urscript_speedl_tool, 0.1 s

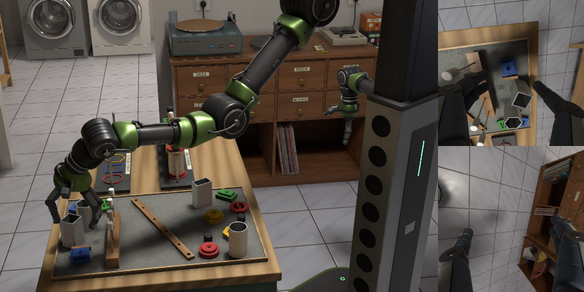R 463 927 2070, -20 86 47, -34 -51 79, 126, tips 0 -75 146, 12 74 147, -12 74 147. L -366 771 1177, -6 100 -4, -99 -6 8, 74, tips 0 46 146, 12 -45 147, -12 -45 147. Base. Camera 1717, -1 44 90, 100 1 0

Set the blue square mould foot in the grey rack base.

speedl(in_tool([0.000, 0.000, 0.000, 0.00, 0.00, 0.00]), a=5) # right
rq_move(0) # right
set_thumb([0.000, 0.000, 0.000]) # right
set_index([0.000, 0.000, 0.000]) # right
set_middle([0.000, 0.000, 0.000]) # right
speedl(in_tool([-0.002, -0.002, 0.022, 0.19, -0.04, -0.58]), a=5) # left
rq_move(105) # left
set_thumb([0.000, 0.000, 0.000]) # left
set_index([0.000, 0.000, 0.000]) # left
set_middle([0.000, 0.000, 0.000]) # left
set_base([0.000, 0.000, 0.00])
